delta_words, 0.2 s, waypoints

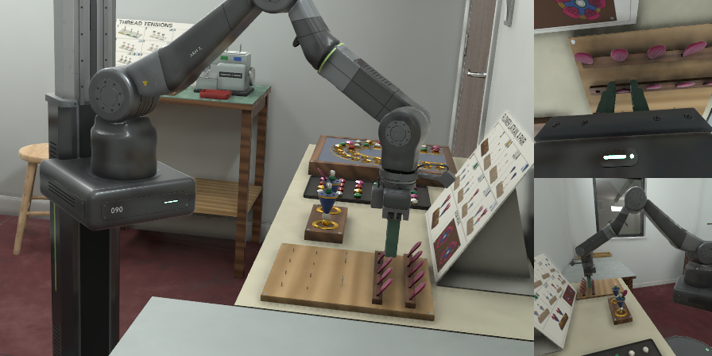R 259 494 1332, 0 100 0, -15 0 -99, 23. Base. Camera 538, 2 27 96, 100 -6 0

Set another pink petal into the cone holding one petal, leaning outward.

R left 18 up 55 away 52 cw 17 close 5 B501500500
